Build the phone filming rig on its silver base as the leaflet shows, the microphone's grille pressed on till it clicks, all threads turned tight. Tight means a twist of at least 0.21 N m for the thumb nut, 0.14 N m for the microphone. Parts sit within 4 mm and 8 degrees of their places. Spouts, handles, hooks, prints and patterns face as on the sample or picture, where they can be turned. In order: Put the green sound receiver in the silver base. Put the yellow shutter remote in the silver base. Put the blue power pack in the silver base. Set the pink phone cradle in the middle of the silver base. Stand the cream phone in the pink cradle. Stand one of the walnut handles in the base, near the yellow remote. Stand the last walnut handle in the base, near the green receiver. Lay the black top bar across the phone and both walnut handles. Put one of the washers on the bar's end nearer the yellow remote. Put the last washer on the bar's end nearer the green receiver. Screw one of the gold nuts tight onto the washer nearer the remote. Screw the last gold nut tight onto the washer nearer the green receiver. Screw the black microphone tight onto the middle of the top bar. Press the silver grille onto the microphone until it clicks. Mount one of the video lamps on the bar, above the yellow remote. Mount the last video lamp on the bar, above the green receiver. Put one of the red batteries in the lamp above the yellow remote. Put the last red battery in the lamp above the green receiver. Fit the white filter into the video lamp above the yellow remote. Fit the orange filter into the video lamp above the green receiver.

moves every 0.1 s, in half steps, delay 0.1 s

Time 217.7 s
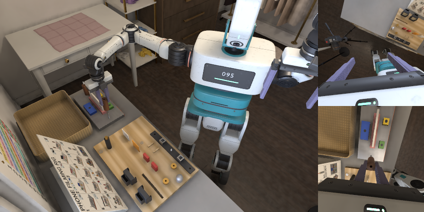C548 R424723455500600500577500564030e461658521 L600633372500600500405500531128e664593399

hold
R500498500
R499492501
R500490500
R500496500
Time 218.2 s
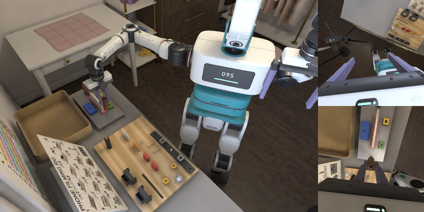C548 R424722455500600500577500564029e461658521 L600633372500600500405500531128e664593399

R500508500
R500516500
R500512500e501506501
hold
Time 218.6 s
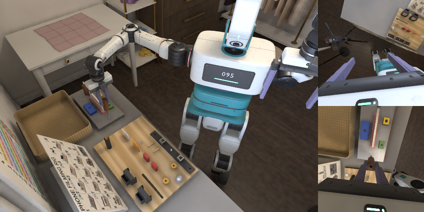C548 R424725455500600500577500564029e461659521 L600633372500600500405500531128e664593399

hold
hold
R500514500
R500530500
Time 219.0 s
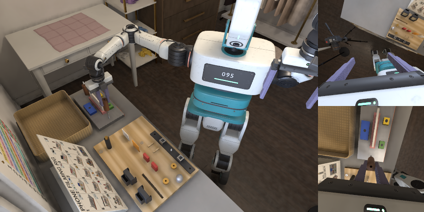C548 R424726455500600500577500564029e461659521 L600633372500600500405500531128e664593399

R500540500
R500544500
R500546500
R500546500e497506494
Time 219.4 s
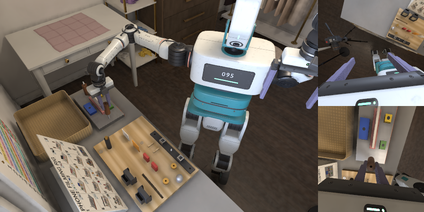C548 R424735455500600500577500564029e461658520 L600633372500600500405500531128e664593399

R500544500
R500540500
R500530500
R500518500
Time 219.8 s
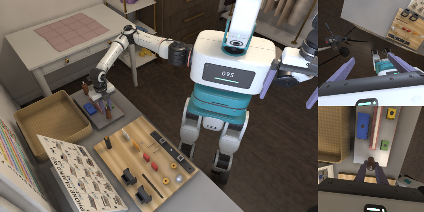C548 R424744455500600500577500564029e460659519 L600633372500600500405500531128e665593399

hold
hold
R500500500
hold
R500500500500500500520
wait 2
